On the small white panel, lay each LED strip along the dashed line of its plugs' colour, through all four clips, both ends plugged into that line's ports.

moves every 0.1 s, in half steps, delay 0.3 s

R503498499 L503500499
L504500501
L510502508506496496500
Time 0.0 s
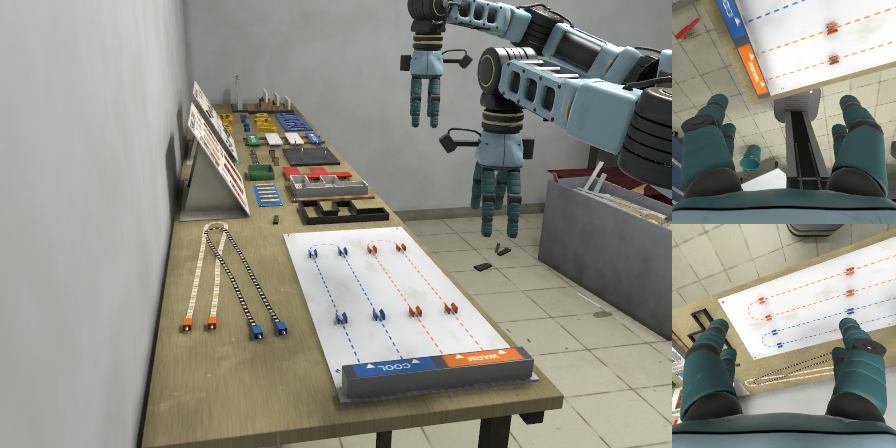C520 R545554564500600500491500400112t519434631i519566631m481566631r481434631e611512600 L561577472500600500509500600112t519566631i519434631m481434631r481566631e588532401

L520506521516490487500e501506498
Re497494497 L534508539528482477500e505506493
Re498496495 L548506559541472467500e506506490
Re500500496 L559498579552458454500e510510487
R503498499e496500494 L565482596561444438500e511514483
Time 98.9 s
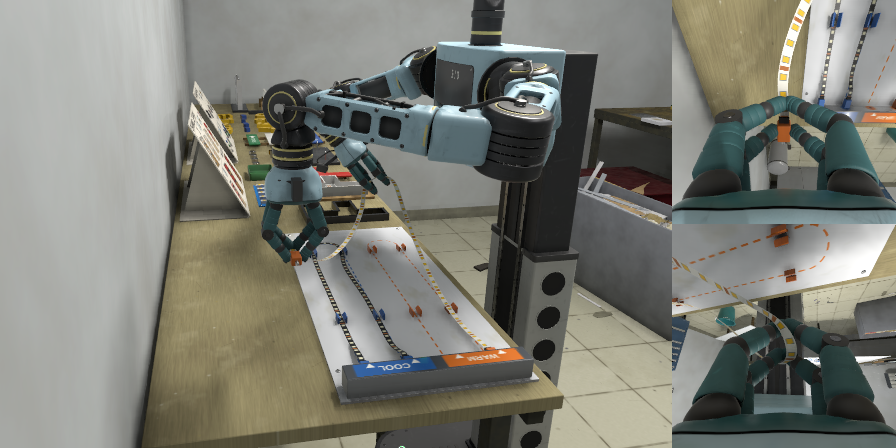C520 R525597583564577497506500600000t518497630i519506631m481502630r481493630e505560660 L484589463499600500598501521000t519506627i519496626m481488630r481513630e558542444

B493500500
B494500500
B495500500
B497500500
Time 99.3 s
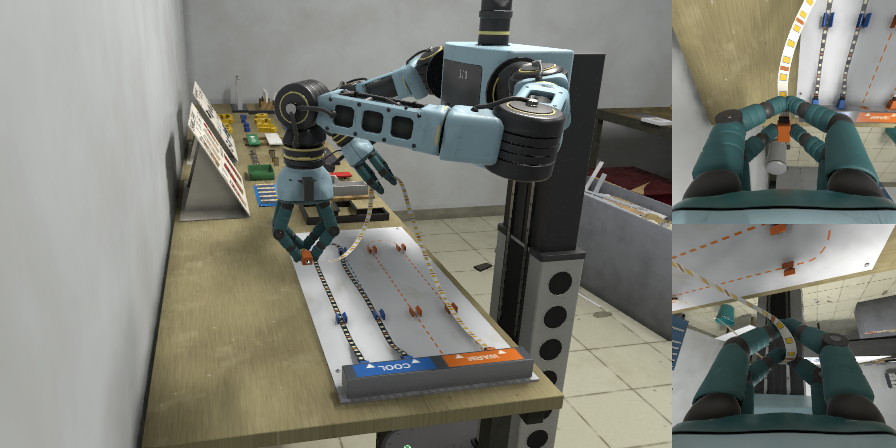C520 R529597584564577497505500600000t518497630i519506631m481502630r481493630e509560660 L488589464499600500598501521000t519506627i519496626m481488630r481513630e562542445

hold
B499500500
B498500500
B496500500
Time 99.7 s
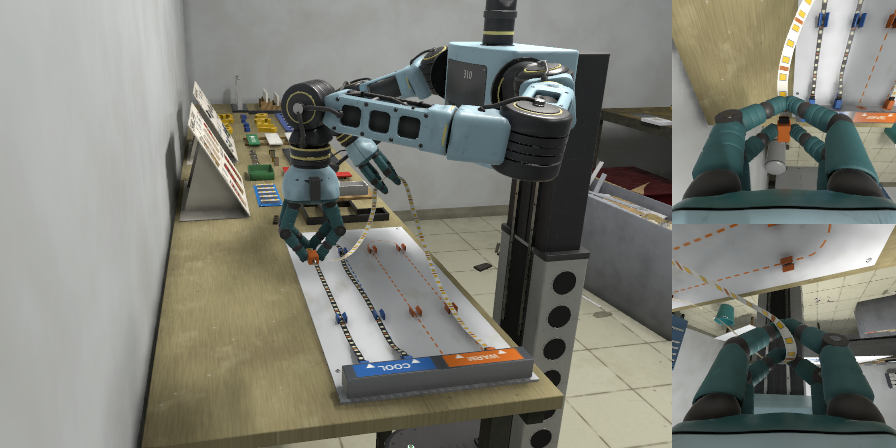C520 R531597584564577497506500600000t518497630i519506631m481502630r481493630e511560661 L490589464499600500598501521000t519506627i519496626m481488630r481513630e564542445

B495500500
B493500500
B492500499
B491500499
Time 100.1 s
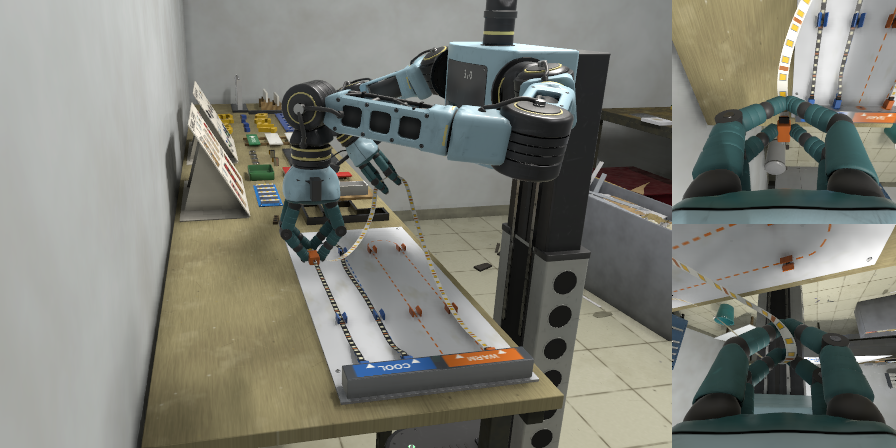C520 R531597584564577497506500600000t518497630i519506631m481502630r481493630e512560661 L490589464500600500598500521000t519506627i519496626m481488630r481513630e565542445

B491500500
B490500500
B490500500
B490500500
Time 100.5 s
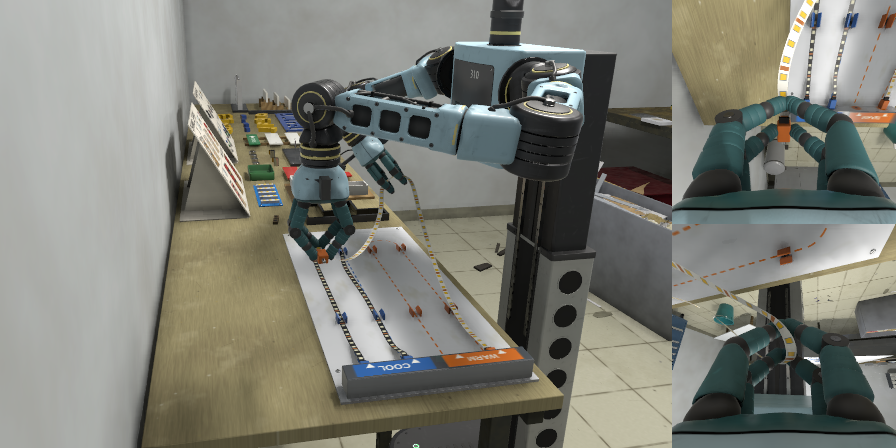C520 R535597585564577496506500600000t518497630i519506631m481502630r481493630e516560662 L494589465499600500598501520000t519506627i519496626m481488630r481513630e568542446

B490500500
B491500500
B492499500
B493499500
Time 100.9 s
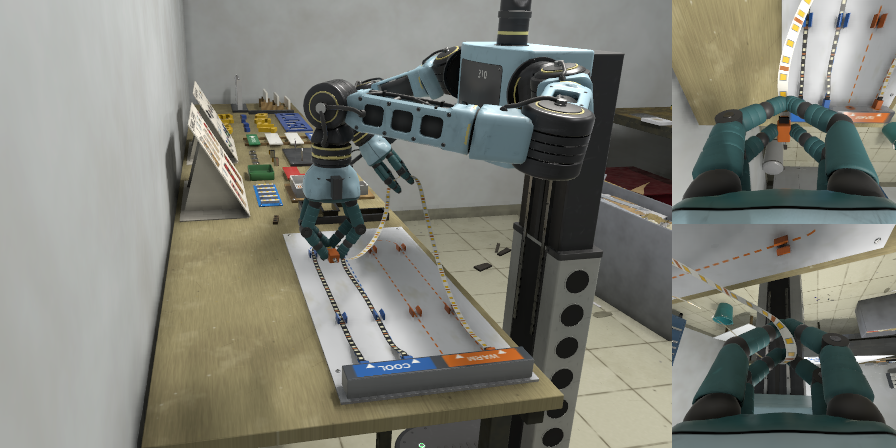C520 R539597586564577496506500600000t518497630i519506631m481502630r481493630e520560663 L498589466499600500598501520000t519506627i519496626m481488630r481513630e572542447

B494500500
B496500500
B497500500
hold
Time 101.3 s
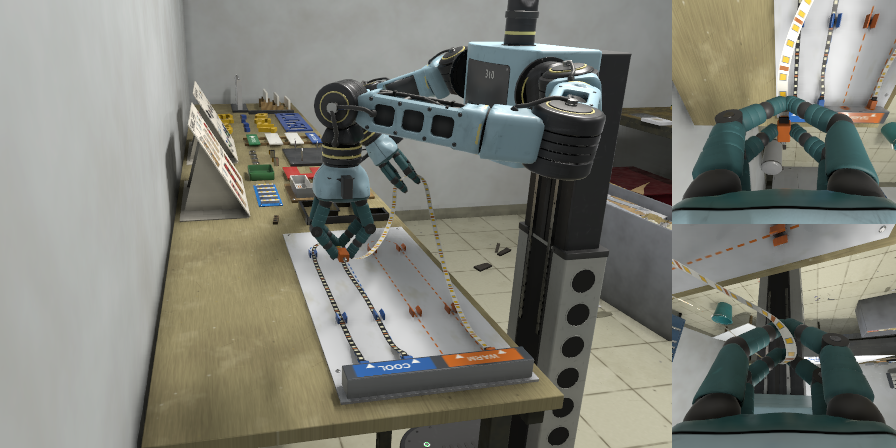C520 R542597587564577496506500600000t518497630i519506631m481502630r481493630e523560664 L502589467499600500598501520000t519506627i519496626m481488630r481513630e576542448

B499500500
B497500500
B494500500
B492500500
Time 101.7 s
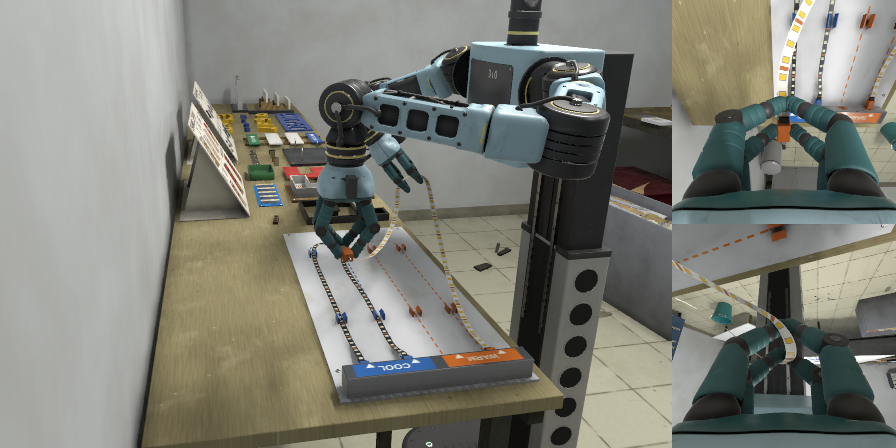C520 R544597587564577496506500600000t518497630i519506631m481502630r481493630e525560664 L503589467499600500598501520000t519506627i519497626m481488630r481513630e577542448

B491500500
B491500500
B491500500
B491500500
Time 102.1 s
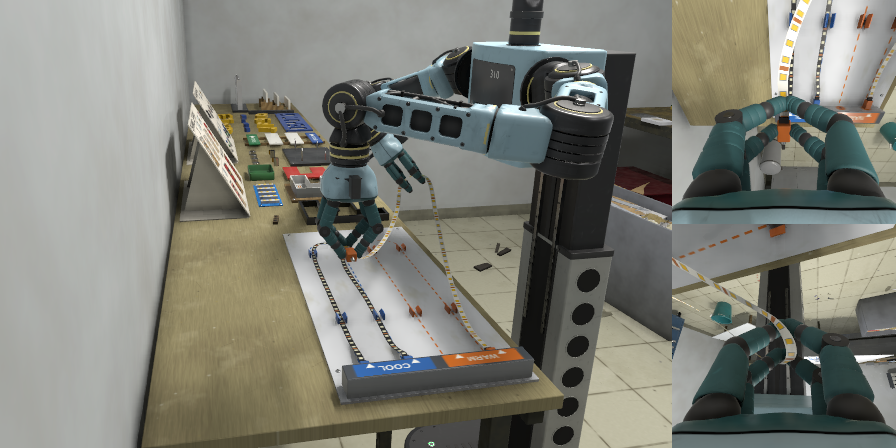C520 R546597588564577496506500600000t518497630i519506631m481502630r481493630e527560664 L505589468499600500598500521000t519506627i519497626m481488630r481513630e580542449

B493500500
B495500500
hold
hold
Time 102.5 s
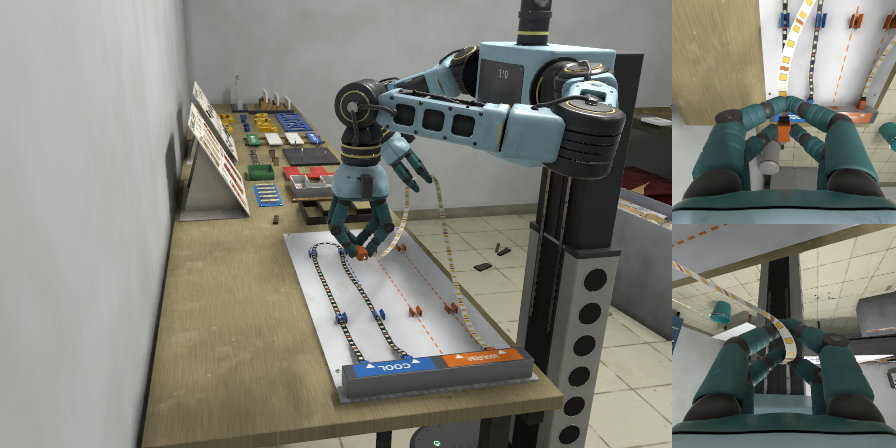C520 R550597588564577496506500600000t518497630i519506631m481502630r481493630e531560665 L509589469499600500598501520000t519506627i519497626m481488630r481513630e583542449

hold
hold
hold
hold
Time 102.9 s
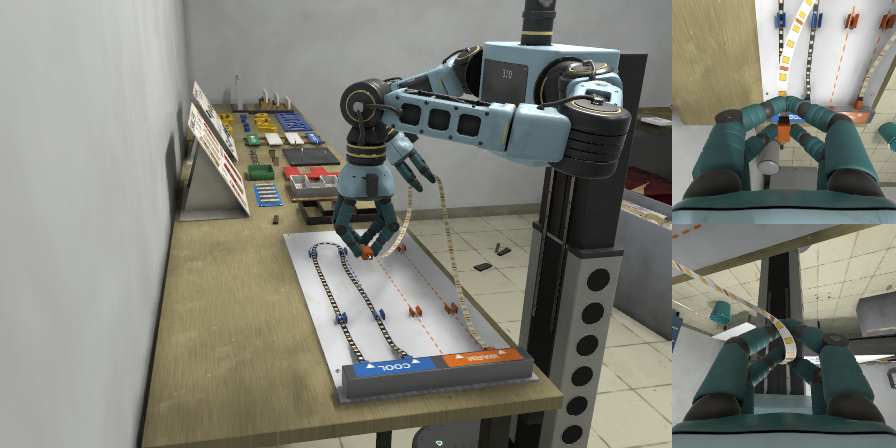C520 R551597589564577496506500600000t518497630i519506631m481502630r481493630e532560665 L510589469499600500598501520000t519506627i519497626m481488630r481513630e584542450

hold
hold
hold
R492500503500496504500 L516506504
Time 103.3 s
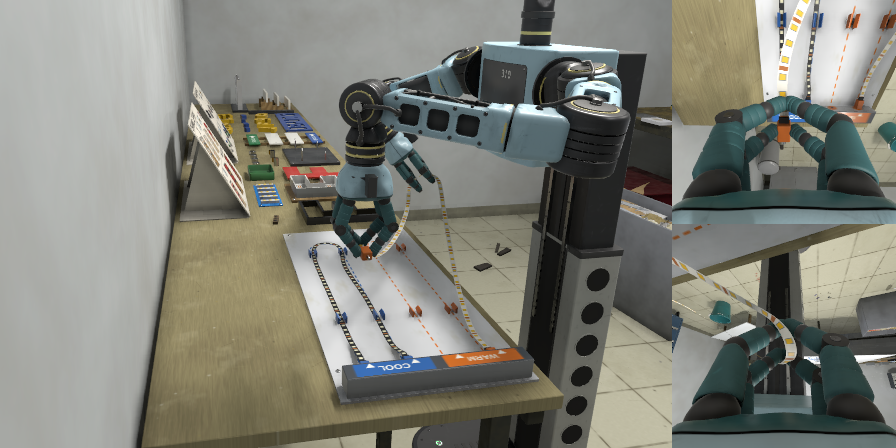C520 R551597589564577496506500600000t518497630i519506631m481502630r481493630e532560665 L510589469499600500598501521000t519506627i519497626m481488630r481513630e585542450

R480498507498492510500 L533516509
R463498511498488516500 L561530513
R449496515497482525500 L581542517
R438498517497478529500 L601552522
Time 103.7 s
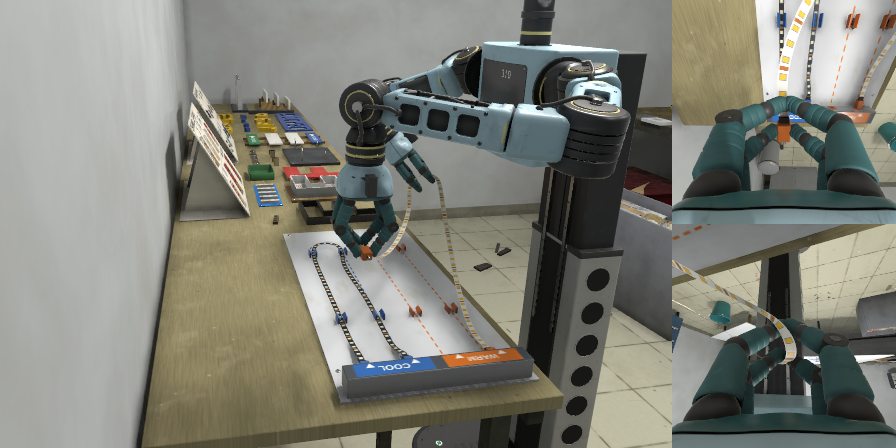C520 R551597589564577497505500600000t518497630i519506631m481502630r481493630e532560665 L511589469499600500598501521000t519506627i519497626m481488630r481513630e585542449

R431498518498474533500 L611560524
R426498520499474536500 L616564526501500498500
R426498520497474535500e489470500 L615566525
R441502518497480529500e492468503 L594572517
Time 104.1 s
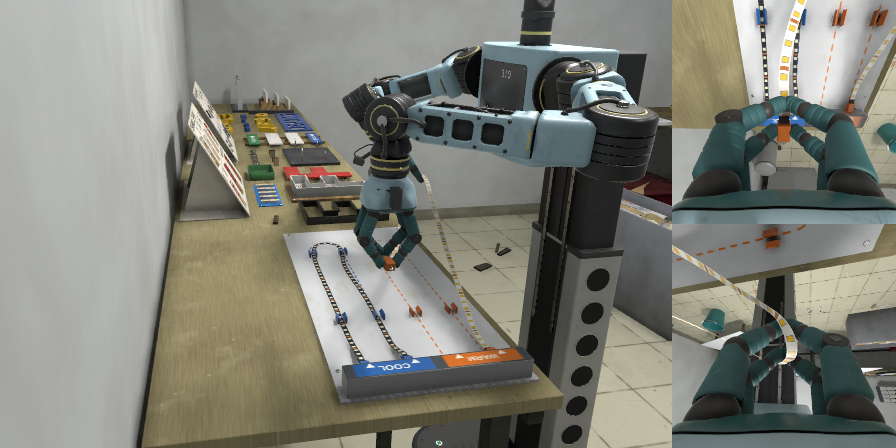C520 R543597591555584501497502600000t518497630i519506631m481502630r481493630e531558665 L522595471499600500598501521000t519506627i519497626m481488630r481513630e595542447

R460506514498486521500e495472507 L567580509
R479512511499492514500 L540586501
R491516507 L522590493
R498516506500498506500 L513592490
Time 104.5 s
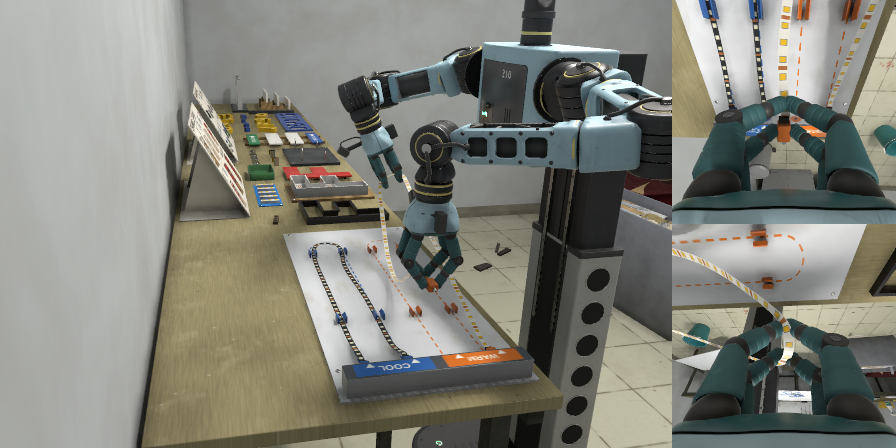C520 R531597594538592506483501598000t518497630i519506631m481502630r481493630e529554664 L539606474499600499598501521000t519506627i519497626m481488630r481513630e609541445

R500516504 L510590491
R502514505499500504500 L509578493
R503512503499500504500 L509560493
L506538496
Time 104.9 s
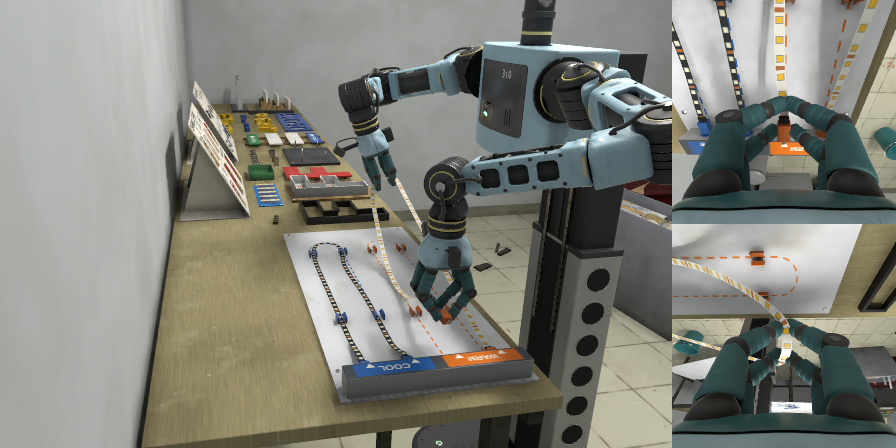C520 R528599594532594507479500598000t518497630i519506631m481502630r481493630e529552665 L544621474500600500598500521000t519506627i519497626m481488630r481513630e611542445

hold
hold
R501500503
hold
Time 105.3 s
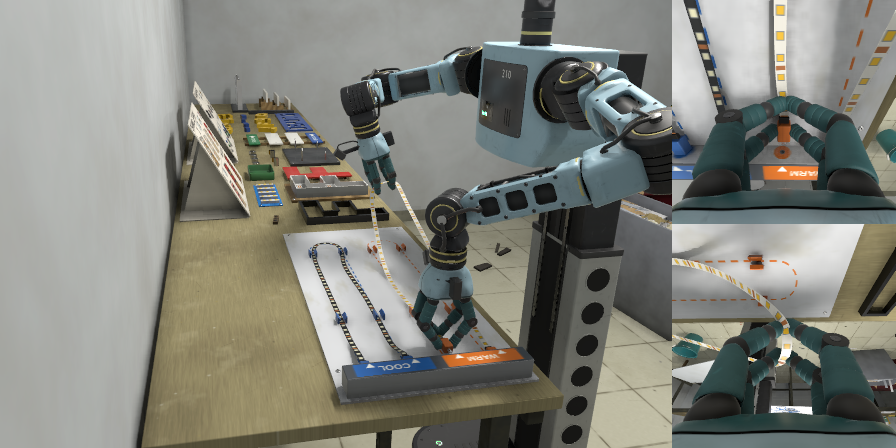C520 R528601595530595507479500598000t518497630i519506631m481502630r481493630e529553666 L545632472500600500598500521000t519506627i519497626m481488630r481513630e609545445

hold
hold
hold
hold
hold
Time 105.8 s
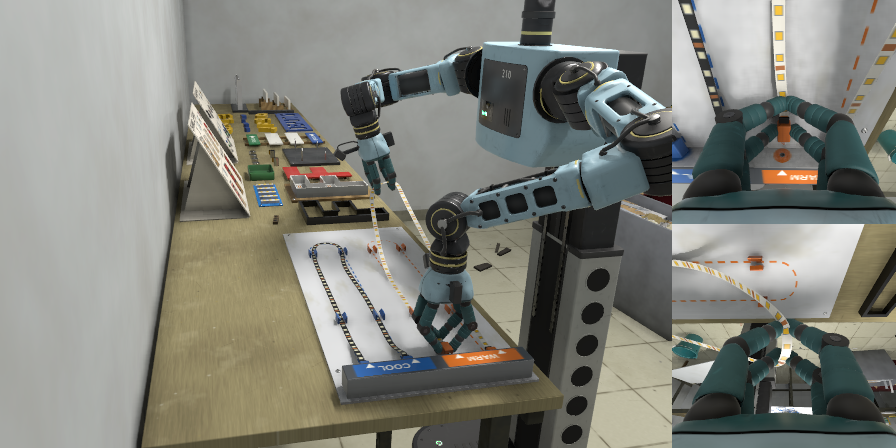C520 R528601595530595506479500598000t518497630i519506631m481502630r481493630e529553666 L545633472500600500598500521000t519506627i519497626m481488630r481513630e609545445

L501498492500498500500
L503498482
L504498474
L506498472500498500500
L507498471
L506498472
L506498472
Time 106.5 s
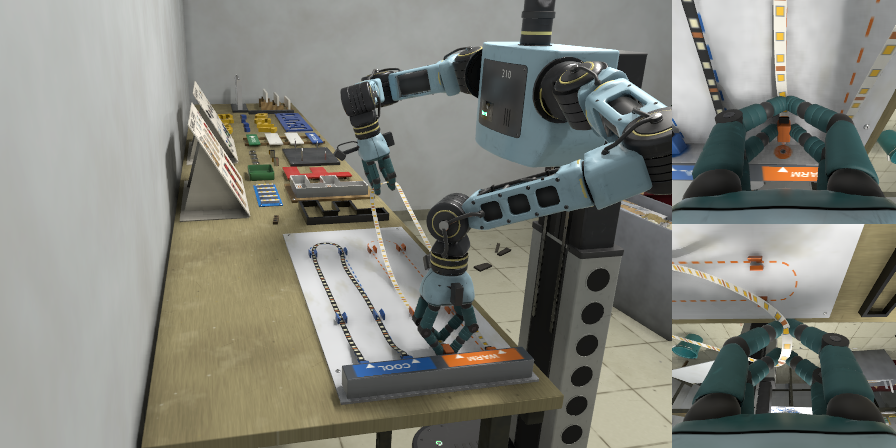C520 R528601595530595506479500598000t518497630i519506631m481502630r481493630e529553666 L545633470500600500598500521000t519506627i519497626m481488630r481513630e610545445

L508498473
L508500475
hold
hold
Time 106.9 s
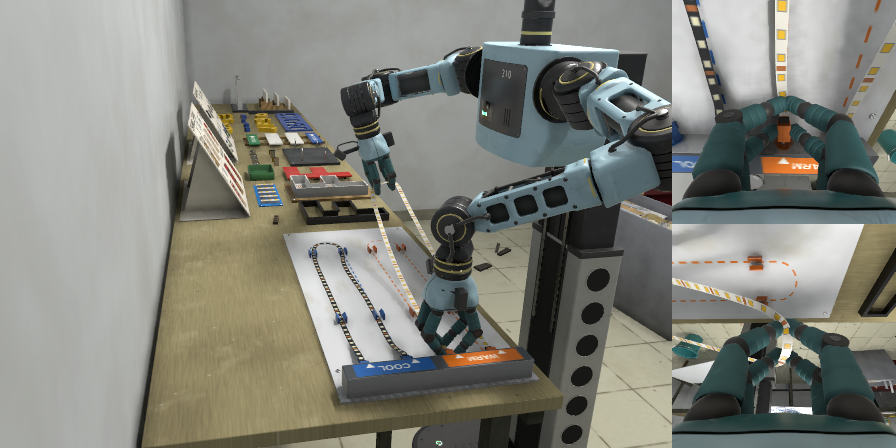C520 R528601595530595506479500598000t518497630i519506631m481502630r481493630e529553666 L546633466500600501598500522000t519506627i519497626m481488630r481513630e612544445

hold
hold
hold
L503500499
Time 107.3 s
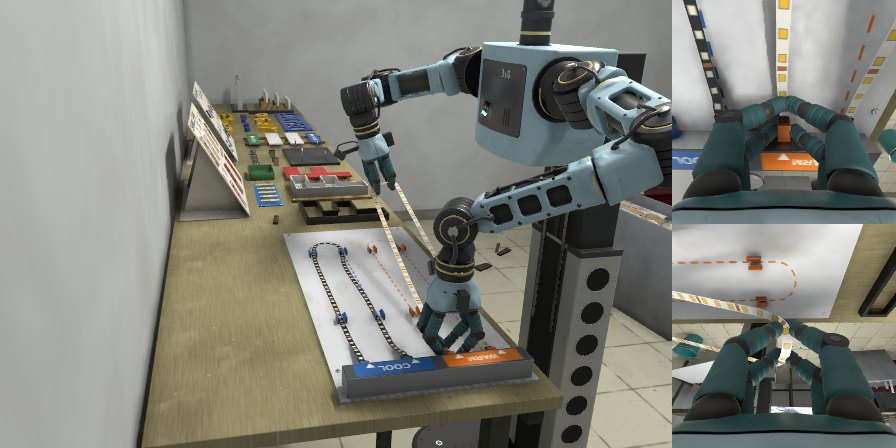C520 R528602595530595506480500598000t518497630i519506631m481502630r481493630e529553666 L546633464500600501598500522000t519506627i519497626m481488630r481513630e612543445

L500500506
L499500508
hold
hold
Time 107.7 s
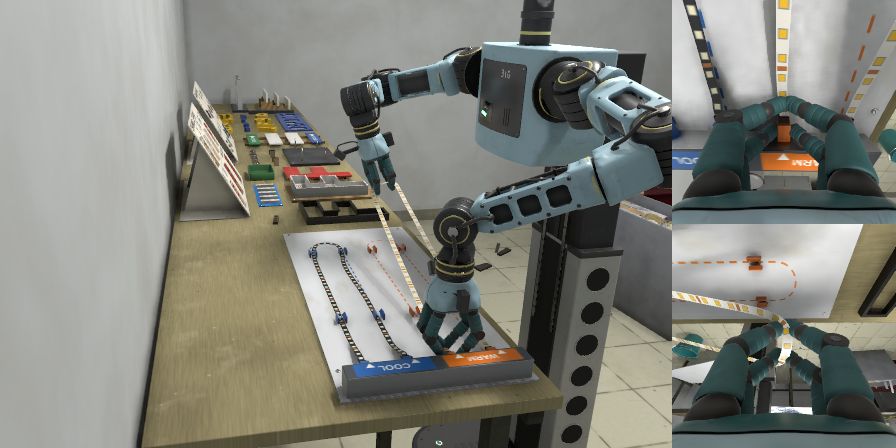C520 R528602595530595506479500598000t518497630i519506631m481502630r481493630e529553666 L546633464500600501598500522000t519506627i519497626m481487630r481513630e612543445

L502498505
hold
hold
L501498503
L502498501t500479487i500529477r500460470
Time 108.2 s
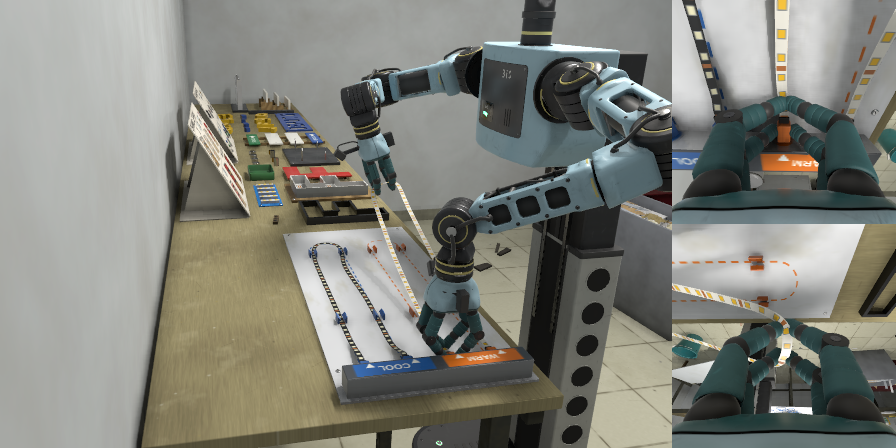C520 R528601595530595507479500598000t518497630i519506631m481502630r481493630e529553666 L546633464500600500598500522000t519506627i519497626m481487630r481512630e612544445

Lt500487493i500520487m500531481r500469481
Lt500504501i500499500m500509496r500491496
Lt500516504i500482505m500491501r500509501
Lt500518504i500478505m500488501r500512501
Lt500513502i500476504m500488501r500512501
Lt500505501i500489502m500493501r500507501
Li500497500m500498500r500502500
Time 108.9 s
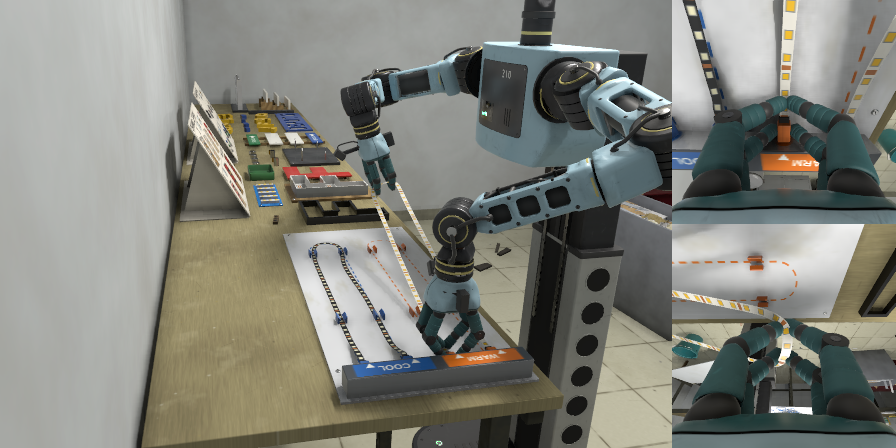C520 R528601595530595506479500598000t518497630i519506631m481502630r481493630e529553666 L546633464500600500598500522001t519511629i519494627m481486630r481514630e612544445

R501502503 L501496503i500502500
R502516507498500506500 L500484506m500501500r500499500
R501534509498500510500 L498470510498502499500
R499556513496500516500 L492454514
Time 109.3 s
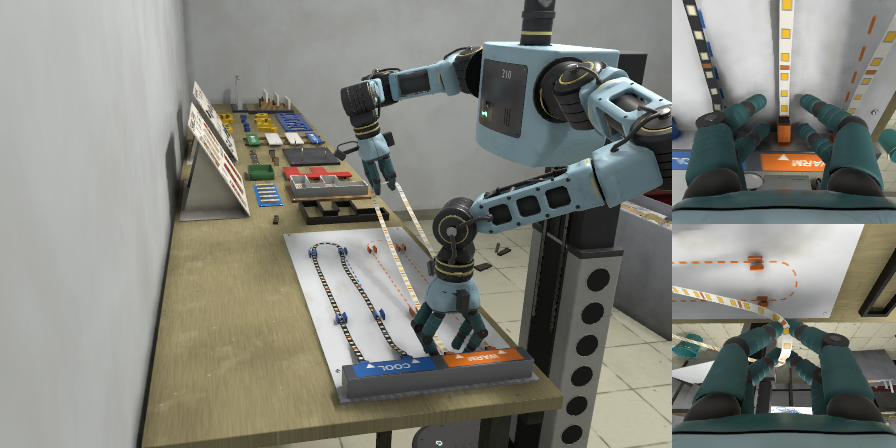C520 R528601595530595506479500598000t518497630i519506631m481502630r481493630e529553666 L546633464500600500598500522034t519524631i519474631m481475631r481525631e612544445

R498570516495498519500 L484446519
R498578516493498523500 L469444524
R501580515494500526500 L454448529
R501578513494500526500 L448456529
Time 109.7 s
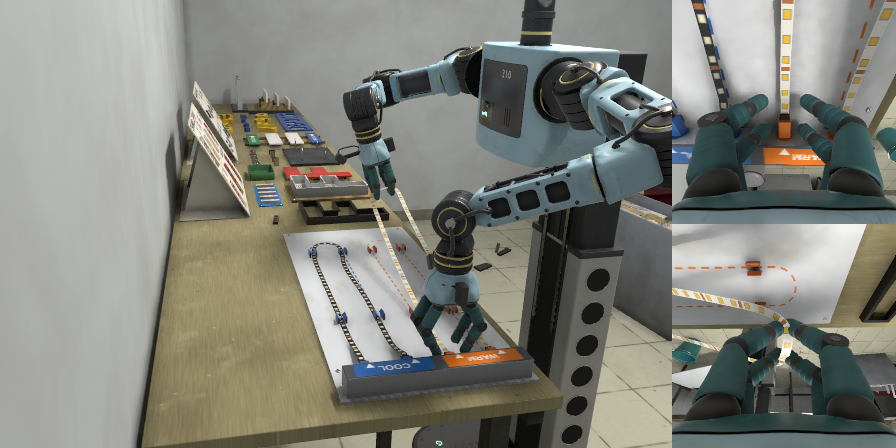C520 R528606596526596506479500598000t518497630i519506631m481502630r481493630e531554667 L546629465500600500598500521032t519524631i519476631m481476631r481524631e612543445

R502574511494500526500 L449464525
R503566510493500523500 L465474519e465504501
R504556506495500519500
R504546506497500514500 L493492506
